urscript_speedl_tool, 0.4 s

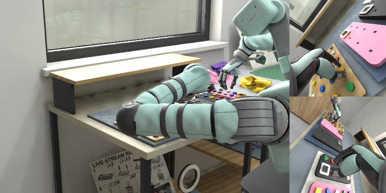R 340 394 1494, -2 100 -1, -95 -2 -32, 15, tips 12 25 104, 18 53 105, 3 53 106. L 105 448 1244, -1 100 2, 65 2 -76, 6, tips 13 -25 105, 13 -52 106, 5 -36 63. Base. Camera 479, 0 28 96, 100 0 0

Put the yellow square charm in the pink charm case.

speedl(in_tool([-0.001, 0.000, 0.000, 0.00, 0.00, 0.00]), a=5) # right
rq_move(205) # right
set_thumb([0.000, 0.000, 0.000]) # right
set_index([0.000, 0.000, 0.000]) # right
set_middle([0.000, 0.000, 0.000]) # right
speedl(in_tool([0.000, 0.000, 0.000, 0.00, 0.00, 0.00]), a=5) # left
rq_move(255) # left
set_thumb([0.003, -0.012, -0.005]) # left
set_index([0.002, 0.012, -0.005]) # left
set_middle([0.000, 0.002, -0.004]) # left
set_base([0.000, 0.000, 0.000])
